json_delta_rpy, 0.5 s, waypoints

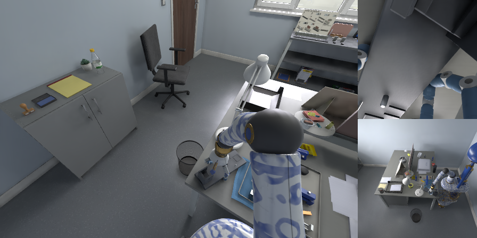R 436 228 12, 5 2 -100, 47 88 4, 69, tips 0 -76 143, 7 25 139, -7 25 139. Base. Head 31 46. Camera 8 193 764, 60 36 -72, 52 -85 0

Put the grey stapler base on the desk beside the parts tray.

{"arm": {"position": {"x": -0.7, "y": -0.3, "z": -1.7}, "rotation": {"roll": 0.7, "pitch": 0.1, "yaw": 0.1}, "grip": 0.64, "thumb": {"thumb_x": 0.0, "thumb_y": -4.3, "thumb_z": 1.3}, "index": {"index_x": 28.9, "index_y": 6.6, "index_z": 5.0}, "middle": {"middle_x": -27.9, "middle_y": 8.7, "middle_z": 4.9}}, "base": {"forward": 0.3, "left": -0.1, "turn_left": 0.1}}
